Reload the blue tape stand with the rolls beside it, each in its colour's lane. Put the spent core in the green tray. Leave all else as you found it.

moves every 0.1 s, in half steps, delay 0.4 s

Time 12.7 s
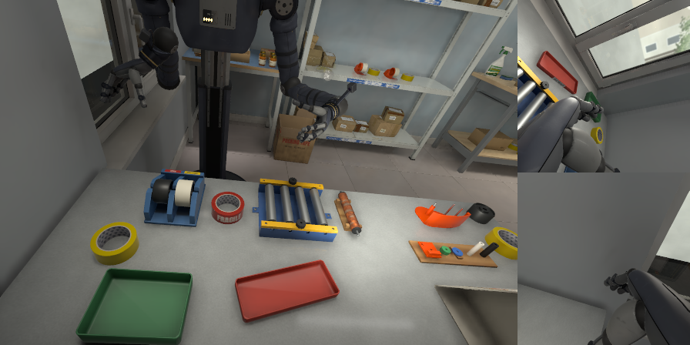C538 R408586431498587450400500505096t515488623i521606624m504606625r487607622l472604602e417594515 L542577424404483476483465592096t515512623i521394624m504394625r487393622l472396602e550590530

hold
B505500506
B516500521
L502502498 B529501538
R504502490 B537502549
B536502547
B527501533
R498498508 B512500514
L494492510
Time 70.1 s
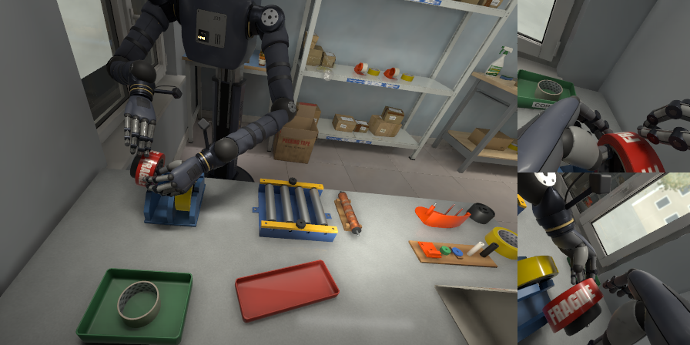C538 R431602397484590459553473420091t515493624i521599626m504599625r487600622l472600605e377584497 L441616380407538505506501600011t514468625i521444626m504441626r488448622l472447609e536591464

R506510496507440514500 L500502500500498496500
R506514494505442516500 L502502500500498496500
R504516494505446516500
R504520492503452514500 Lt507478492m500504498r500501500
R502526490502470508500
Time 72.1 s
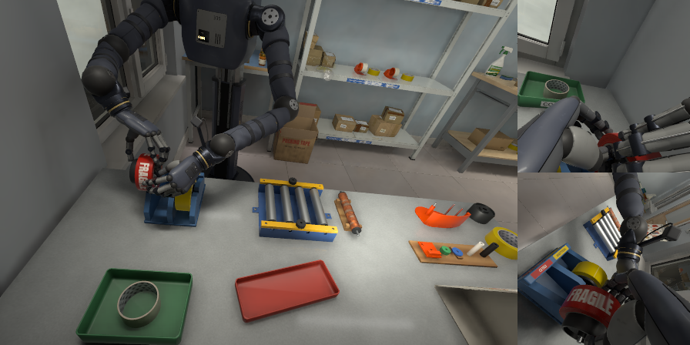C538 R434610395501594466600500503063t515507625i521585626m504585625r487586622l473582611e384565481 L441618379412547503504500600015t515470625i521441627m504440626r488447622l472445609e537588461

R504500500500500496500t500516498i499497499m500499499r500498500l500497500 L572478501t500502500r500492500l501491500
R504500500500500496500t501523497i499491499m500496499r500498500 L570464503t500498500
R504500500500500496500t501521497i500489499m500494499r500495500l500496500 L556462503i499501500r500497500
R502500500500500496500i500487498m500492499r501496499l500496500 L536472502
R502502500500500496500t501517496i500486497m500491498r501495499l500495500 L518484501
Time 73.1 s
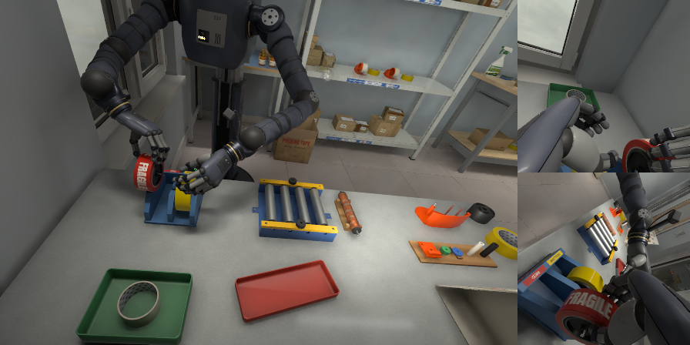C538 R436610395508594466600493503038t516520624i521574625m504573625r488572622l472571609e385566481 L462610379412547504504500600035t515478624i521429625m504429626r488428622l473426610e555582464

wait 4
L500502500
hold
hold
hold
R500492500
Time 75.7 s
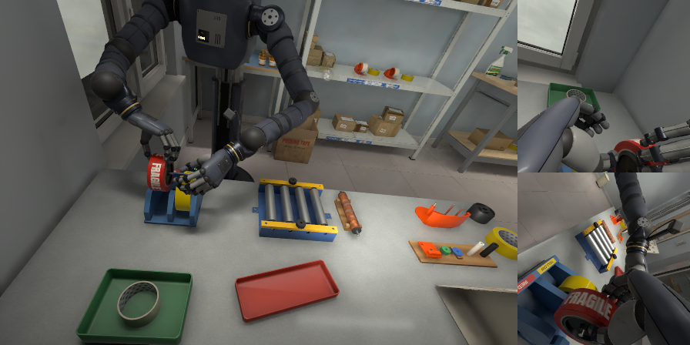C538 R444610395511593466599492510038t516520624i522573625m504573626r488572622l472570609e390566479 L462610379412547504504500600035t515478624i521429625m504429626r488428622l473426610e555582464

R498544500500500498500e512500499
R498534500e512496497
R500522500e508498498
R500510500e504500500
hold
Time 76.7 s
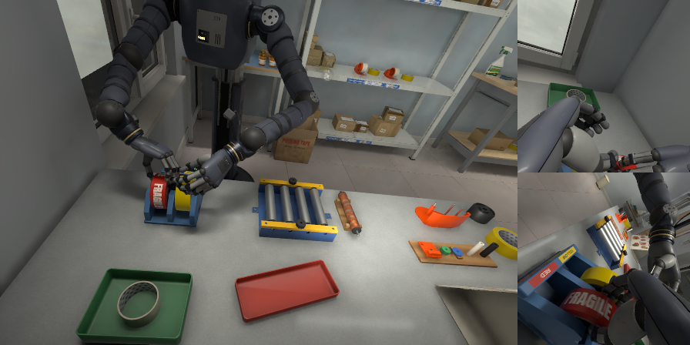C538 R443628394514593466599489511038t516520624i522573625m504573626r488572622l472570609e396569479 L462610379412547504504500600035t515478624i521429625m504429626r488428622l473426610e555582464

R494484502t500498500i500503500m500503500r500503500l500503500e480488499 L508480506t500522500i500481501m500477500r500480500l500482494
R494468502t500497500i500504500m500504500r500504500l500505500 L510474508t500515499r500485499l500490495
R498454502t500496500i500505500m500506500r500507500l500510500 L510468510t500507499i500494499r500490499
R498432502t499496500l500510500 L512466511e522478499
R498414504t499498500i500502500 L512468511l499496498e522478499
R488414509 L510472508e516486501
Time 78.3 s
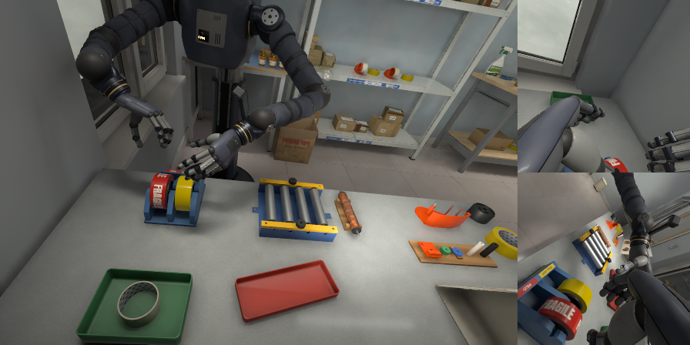C538 R438599398514593466599489511052t515513624i522581625m504580626r488581622l472583609e378559481 L467596383412547504504500600094t515509624i520402627m504397625r487398622l472400605e564575465

hold
hold
hold
hold
hold
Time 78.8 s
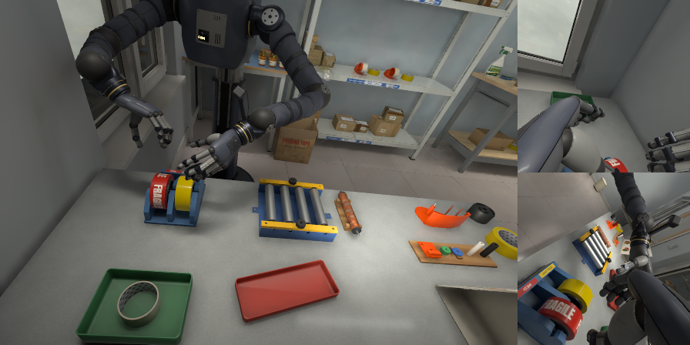C538 R438599398514593466599489511052t515513624i522581625m504580626r488581622l472583609e378559481 L467596383412547504504500600094t515509624i520402627m504397625r487398622l472400605e564575465

hold
hold
hold
hold
hold
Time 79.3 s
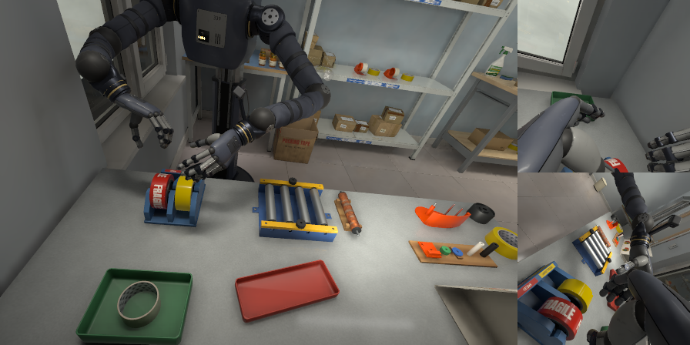C538 R438599398514593466599489511052t515513624i522581625m504580626r488581622l472583609e378559481 L467596383412547504504500600094t515509624i520402627m504397625r487398622l472400605e564575465

done
